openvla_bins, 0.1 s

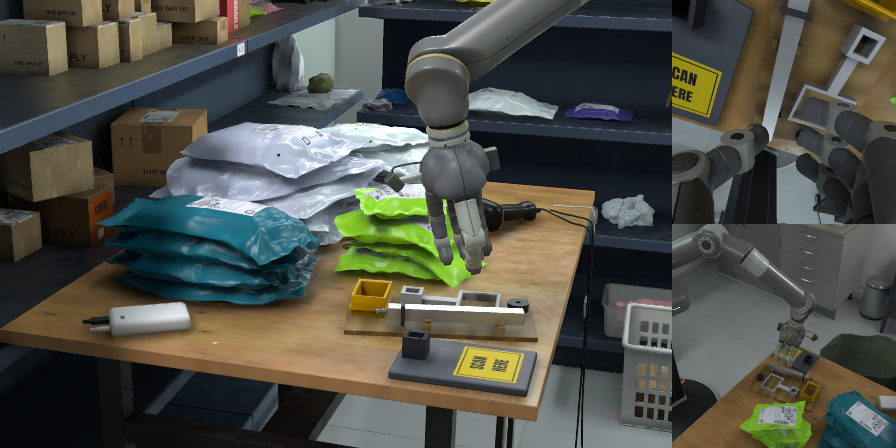R 198 42 1577, 20 91 36, -11 -35 93, 27, tips 0 -26 176, 30 24 178, 0 24 178, -30 24 178. Camera 639, 1 -95 -30

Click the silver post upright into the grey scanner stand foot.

128 132 129 127 139 131 47 128 128 128 128 128 128 128 128 128 128 128 128
